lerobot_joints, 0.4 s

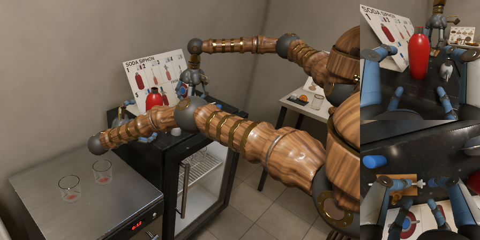R joints 66 90 -98 84 91 -82 3, 710 -541 87, 0 0 -100, 96 28 0, 66, tips 0 -43 179, 43 0 179, 0 43 179, -43 0 179. L joints -35 82 129 50 -33 -97 11, 809 -239 89, -2 -99 -11, -69 -7 72, 157, tips 0 89 179, 88 0 179, 0 -88 179, -88 0 179. Torso joints 333. Base. Camera 213 626 724, 37 -77 -52, -89 -46 6
{"right_j1.pos": 65.5, "right_j2.pos": 90.5, "right_j3.pos": -97.7, "right_j4.pos": 84.5, "right_j5.pos": 91.1, "right_j6.pos": -82.1, "right_j7.pos": 2.8, "right_grip.pos": 34, "right_thumb_x.pos": 0.0, "right_thumb_y.pos": -43.1, "right_thumb_z.pos": 178.8, "right_index_x.pos": 42.7, "right_index_y.pos": 0.0, "right_index_z.pos": 178.8, "right_middle_x.pos": 0.0, "right_middle_y.pos": 42.7, "right_middle_z.pos": 178.8, "right_ring_x.pos": -42.7, "right_ring_y.pos": 0.0, "right_ring_z.pos": 178.8, "left_j1.pos": -35.2, "left_j2.pos": 82.3, "left_j3.pos": 128.8, "left_j4.pos": 50.4, "left_j5.pos": -32.7, "left_j6.pos": -96.7, "left_j7.pos": 10.7, "left_grip.pos": 80, "left_thumb_x.pos": 0.0, "left_thumb_y.pos": 88.8, "left_thumb_z.pos": 178.7, "left_index_x.pos": 88.1, "left_index_y.pos": 0.0, "left_index_z.pos": 178.6, "left_middle_x.pos": 0.0, "left_middle_y.pos": -88.1, "left_middle_z.pos": 178.6, "left_ring_x.pos": -88.1, "left_ring_y.pos": 0.0, "left_ring_z.pos": 178.6, "t1.pos": 332.9, "forward.pos": 0.0, "left.pos": 0.0, "turn_left.pos": 0.0}

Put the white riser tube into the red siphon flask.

{"right_j1.pos": 65.5, "right_j2.pos": 90.4, "right_j3.pos": -97.6, "right_j4.pos": 84.4, "right_j5.pos": 91.2, "right_j6.pos": -82.1, "right_j7.pos": 2.7, "right_grip.pos": 34, "right_thumb_x.pos": 0.0, "right_thumb_y.pos": -42.2, "right_thumb_z.pos": 178.5, "right_index_x.pos": 43.0, "right_index_y.pos": 0.0, "right_index_z.pos": 178.5, "right_middle_x.pos": 0.0, "right_middle_y.pos": 43.0, "right_middle_z.pos": 178.5, "right_ring_x.pos": -43.0, "right_ring_y.pos": 0.0, "right_ring_z.pos": 178.5, "left_j1.pos": -33.7, "left_j2.pos": 78.8, "left_j3.pos": 128.7, "left_j4.pos": 44.6, "left_j5.pos": -25.9, "left_j6.pos": -96.6, "left_j7.pos": 9.6, "left_grip.pos": 80, "left_thumb_x.pos": 0.0, "left_thumb_y.pos": 88.5, "left_thumb_z.pos": 178.5, "left_index_x.pos": 88.4, "left_index_y.pos": 0.0, "left_index_z.pos": 178.5, "left_middle_x.pos": 0.0, "left_middle_y.pos": -88.4, "left_middle_z.pos": 178.5, "left_ring_x.pos": -88.4, "left_ring_y.pos": 0.0, "left_ring_z.pos": 178.5, "t1.pos": 332.5, "forward.pos": 0.0, "left.pos": 0.0, "turn_left.pos": 0.0}
